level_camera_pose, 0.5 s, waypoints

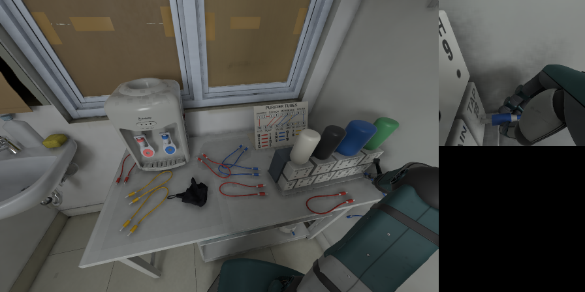R 758 606 451, 8 70 71, 99 5 -16, 6, tips 10 35 123, 23 55 127, 4 56 126. Base. Camera 1397, 0 66 75, 100 0 0
R689651363508570571599505484006t500500500i500500500m500500500 B500500500

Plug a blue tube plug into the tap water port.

R689651364510567574599502484000t506515496i498486494m501493497
